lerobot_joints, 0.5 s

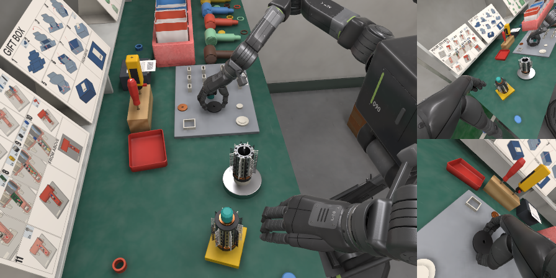R joints 111 65 -125 110 -124 51 -113, 496 -333 32, 0 0 -100, 99 -12 0, 50, tips 15 15 124, 24 80 125, 6 79 125, -10 40 62, -21 39 56. L joints 95 57 -47 79 101 -101 -5, 467 337 333, -11 -15 -98, -80 60 0, 96, tips 15 12 123, 21 -106 124, 4 -106 125, -13 -107 122, -28 -104 102. Torso joints 321. Base. Camera 654 557 840, -10 -67 -74, -98 18 -3
{"right_j1.pos": 111.3, "right_j2.pos": 65.2, "right_j3.pos": -124.8, "right_j4.pos": 110.4, "right_j5.pos": -123.7, "right_j6.pos": 51.5, "right_j7.pos": -112.8, "right_grip.pos": 52, "right_thumb_x.pos": 15.3, "right_thumb_y.pos": 14.7, "right_thumb_z.pos": 124.2, "right_index_x.pos": 23.6, "right_index_y.pos": 79.9, "right_index_z.pos": 125.3, "right_middle_x.pos": 6.1, "right_middle_y.pos": 78.8, "right_middle_z.pos": 125.4, "right_ring_x.pos": -9.6, "right_ring_y.pos": 40.2, "right_ring_z.pos": 61.5, "right_little_x.pos": -20.7, "right_little_y.pos": 39.3, "right_little_z.pos": 55.9, "left_j1.pos": 95.3, "left_j2.pos": 57.3, "left_j3.pos": -46.9, "left_j4.pos": 79.0, "left_j5.pos": 100.9, "left_j6.pos": -101.2, "left_j7.pos": -4.9, "left_grip.pos": 100, "left_thumb_x.pos": 15.1, "left_thumb_y.pos": 12.0, "left_thumb_z.pos": 123.1, "left_index_x.pos": 21.1, "left_index_y.pos": -105.7, "left_index_z.pos": 124.2, "left_middle_x.pos": 4.0, "left_middle_y.pos": -106.2, "left_middle_z.pos": 125.3, "left_ring_x.pos": -12.5, "left_ring_y.pos": -106.9, "left_ring_z.pos": 121.5, "left_little_x.pos": -28.1, "left_little_y.pos": -104.4, "left_little_z.pos": 102.2, "t1.pos": 320.6, "forward.pos": 0.0, "left.pos": 0.0, "turn_left.pos": 0.0}

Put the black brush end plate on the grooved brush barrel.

{"right_j1.pos": 113.5, "right_j2.pos": 63.3, "right_j3.pos": -122.9, "right_j4.pos": 112.3, "right_j5.pos": -121.1, "right_j6.pos": 55.6, "right_j7.pos": -111.8, "right_grip.pos": 36, "right_thumb_x.pos": 16.3, "right_thumb_y.pos": 35.5, "right_thumb_z.pos": 120.3, "right_index_x.pos": 22.6, "right_index_y.pos": 69.5, "right_index_z.pos": 123.8, "right_middle_x.pos": 6.1, "right_middle_y.pos": 67.5, "right_middle_z.pos": 122.6, "right_ring_x.pos": -9.5, "right_ring_y.pos": 41.1, "right_ring_z.pos": 56.8, "right_little_x.pos": -21.0, "right_little_y.pos": 40.3, "right_little_z.pos": 52.5, "left_j1.pos": 95.3, "left_j2.pos": 57.3, "left_j3.pos": -46.9, "left_j4.pos": 79.0, "left_j5.pos": 100.9, "left_j6.pos": -101.2, "left_j7.pos": -4.9, "left_grip.pos": 100, "left_thumb_x.pos": 15.1, "left_thumb_y.pos": 12.0, "left_thumb_z.pos": 123.1, "left_index_x.pos": 21.1, "left_index_y.pos": -105.7, "left_index_z.pos": 124.2, "left_middle_x.pos": 4.0, "left_middle_y.pos": -106.2, "left_middle_z.pos": 125.3, "left_ring_x.pos": -12.5, "left_ring_y.pos": -106.9, "left_ring_z.pos": 121.5, "left_little_x.pos": -28.1, "left_little_y.pos": -104.4, "left_little_z.pos": 102.2, "t1.pos": 320.7, "forward.pos": 0.1, "left.pos": -0.3, "turn_left.pos": 0.0}
